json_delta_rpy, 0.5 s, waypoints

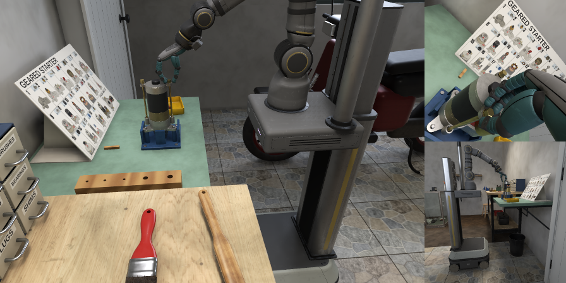R 451 2 1043, 0 0 -100, 99 -14 0, 14, tips 13 26 105, 20 53 105, 5 52 105. Base. Camera 406 919 1379, -8 -84 -53, -100 10 0

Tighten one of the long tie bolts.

{"arm": {"position": {"x": 1.5, "y": -1.1, "z": -0.2}, "rotation": {"roll": -0.3, "pitch": -0.2, "yaw": 43.9}, "thumb": {"thumb_x": 0.1, "thumb_y": -0.7, "thumb_z": -0.3}, "index": {"index_x": -0.9, "index_y": 0.0, "index_z": 0.0}, "middle": {"middle_x": 0.0, "middle_y": 0.1, "middle_z": 0.0}}, "base": {"forward": -0.1, "left": 0.0, "turn_left": 0.0}}
